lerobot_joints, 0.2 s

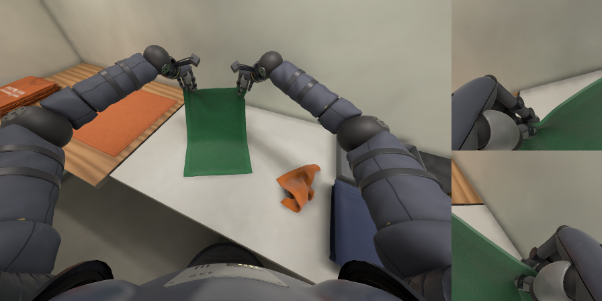R joints 78 21 -67 68 53 -56 37, 747 -62 206, 17 20 -96, 96 19 21, 0, tips 17 42 125, 22 54 127, 2 48 125, -12 47 122, -28 49 110. L joints 86 33 -78 77 57 -56 48, 735 140 226, 19 -18 -97, -98 5 -20, 0, tips 15 -45 124, 23 -54 127, 4 -43 123, -13 -47 122, -28 -49 109. Torso joints 664. Base. Head 0 52. Camera 127 0 568, 62 0 -78, 0 -100 0
{"right_j1.pos": 78.0, "right_j2.pos": 21.1, "right_j3.pos": -66.5, "right_j4.pos": 67.9, "right_j5.pos": 52.7, "right_j6.pos": -56.5, "right_j7.pos": 37.1, "right_grip.pos": 0, "right_thumb_x.pos": 17.2, "right_thumb_y.pos": 41.9, "right_thumb_z.pos": 124.6, "right_index_x.pos": 22.4, "right_index_y.pos": 53.8, "right_index_z.pos": 126.7, "right_middle_x.pos": 2.1, "right_middle_y.pos": 48.0, "right_middle_z.pos": 124.7, "right_ring_x.pos": -12.5, "right_ring_y.pos": 47.3, "right_ring_z.pos": 121.9, "right_little_x.pos": -27.9, "right_little_y.pos": 48.9, "right_little_z.pos": 109.6, "left_j1.pos": 86.0, "left_j2.pos": 33.1, "left_j3.pos": -78.5, "left_j4.pos": 76.6, "left_j5.pos": 57.5, "left_j6.pos": -55.8, "left_j7.pos": 48.5, "left_grip.pos": 0, "left_thumb_x.pos": 14.6, "left_thumb_y.pos": -45.4, "left_thumb_z.pos": 123.7, "left_index_x.pos": 22.8, "left_index_y.pos": -54.1, "left_index_z.pos": 126.8, "left_middle_x.pos": 3.7, "left_middle_y.pos": -42.8, "left_middle_z.pos": 122.8, "left_ring_x.pos": -12.6, "left_ring_y.pos": -47.4, "left_ring_z.pos": 122.0, "left_little_x.pos": -27.8, "left_little_y.pos": -49.1, "left_little_z.pos": 109.3, "t1.pos": 663.6, "forward.pos": 0.0, "left.pos": 0.0, "turn_left.pos": 0.0, "pan.pos": 0.0, "tilt.pos": 51.6}

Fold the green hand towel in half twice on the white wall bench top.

{"right_j1.pos": 78.0, "right_j2.pos": 21.1, "right_j3.pos": -66.5, "right_j4.pos": 67.9, "right_j5.pos": 52.7, "right_j6.pos": -56.5, "right_j7.pos": 37.1, "right_grip.pos": 0, "right_thumb_x.pos": 19.9, "right_thumb_y.pos": 77.8, "right_thumb_z.pos": 104.3, "right_index_x.pos": 18.2, "right_index_y.pos": 28.3, "right_index_z.pos": 114.6, "right_middle_x.pos": 5.4, "right_middle_y.pos": 39.2, "right_middle_z.pos": 119.5, "right_ring_x.pos": -12.5, "right_ring_y.pos": 47.4, "right_ring_z.pos": 122.0, "right_little_x.pos": -27.9, "right_little_y.pos": 48.9, "right_little_z.pos": 109.6, "left_j1.pos": 86.0, "left_j2.pos": 33.1, "left_j3.pos": -78.5, "left_j4.pos": 76.6, "left_j5.pos": 57.5, "left_j6.pos": -55.8, "left_j7.pos": 48.5, "left_grip.pos": 0, "left_thumb_x.pos": 19.6, "left_thumb_y.pos": -78.3, "left_thumb_z.pos": 104.7, "left_index_x.pos": 18.5, "left_index_y.pos": -29.7, "left_index_z.pos": 115.5, "left_middle_x.pos": 4.9, "left_middle_y.pos": -37.5, "left_middle_z.pos": 119.0, "left_ring_x.pos": -12.6, "left_ring_y.pos": -47.3, "left_ring_z.pos": 122.0, "left_little_x.pos": -27.5, "left_little_y.pos": -49.4, "left_little_z.pos": 109.2, "t1.pos": 663.6, "forward.pos": 0.0, "left.pos": 0.0, "turn_left.pos": 0.0, "pan.pos": 0.0, "tilt.pos": 51.6}
